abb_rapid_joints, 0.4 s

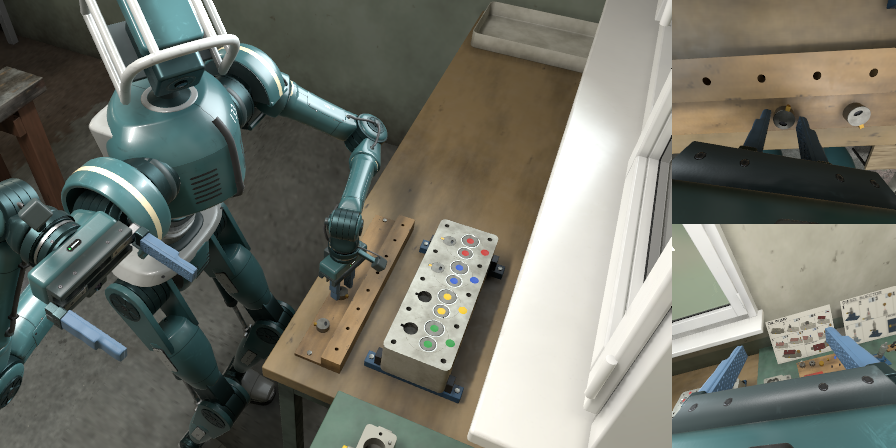R joints 15 80 58 121 -98 92 25, 344 -451 588, 96 -5 -27, -6 -100 -2, 110. L joints 55 29 -82 110 -121 91 63, 357 72 36, -1 -1 -100, -27 -96 1, 37. Torso joints 429. Base. Camera 688 -745 1142, -28 64 -71, 91 42 2
T_ROB_R: MoveAbsJ [14.6,79.9,57.9,121.3,-98.1,92.2,24.6], vmax, fine, tool0;
T_ROB_R: g_MoveTo 110.0;
T_ROB_L: MoveAbsJ [55.0,29.4,-81.5,110.5,-121.2,91.3,62.5], vmax, fine, tool0;
T_ROB_L: g_MoveTo 36.7;
Set_torso [429.3];
Set_base [0.0,0.0,0.0];

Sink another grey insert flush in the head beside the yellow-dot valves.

T_ROB_L: MoveAbsJ [54.8,29.4,-81.7,110.3,-121.5,91.0,62.5], vmax, fine, tool0;
T_ROB_L: g_MoveTo 29.7;
